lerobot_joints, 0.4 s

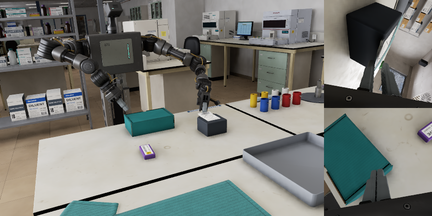R joints 100 28 -119 98 -29 0 -80, 607 -91 152, 28 51 -81, 87 -50 0, 0. L joints 52 50 -80 77 5 4 -10, 717 326 87, 82 -48 -30, 34 0 94, 14. Torso joints 751. Base. Camera 1954 -398 587, -89 34 -31, 37 93 -6
{"right_j1.pos": 100.0, "right_j2.pos": 28.4, "right_j3.pos": -119.3, "right_j4.pos": 98.2, "right_j5.pos": -29.5, "right_j6.pos": -0.4, "right_j7.pos": -80.0, "right_grip.pos": 0, "left_j1.pos": 52.3, "left_j2.pos": 50.3, "left_j3.pos": -79.8, "left_j4.pos": 76.8, "left_j5.pos": 5.3, "left_j6.pos": 3.7, "left_j7.pos": -10.1, "left_grip.pos": 13, "t1.pos": 750.7, "forward.pos": 0.0, "left.pos": 0.0, "turn_left.pos": 0.0}

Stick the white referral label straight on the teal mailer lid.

{"right_j1.pos": 99.9, "right_j2.pos": 28.4, "right_j3.pos": -119.3, "right_j4.pos": 98.2, "right_j5.pos": -29.5, "right_j6.pos": -0.4, "right_j7.pos": -80.0, "right_grip.pos": 5, "left_j1.pos": 52.7, "left_j2.pos": 50.7, "left_j3.pos": -79.7, "left_j4.pos": 77.4, "left_j5.pos": 4.9, "left_j6.pos": 3.4, "left_j7.pos": -9.9, "left_grip.pos": 0, "t1.pos": 750.8, "forward.pos": 0.1, "left.pos": 0.0, "turn_left.pos": 0.0}
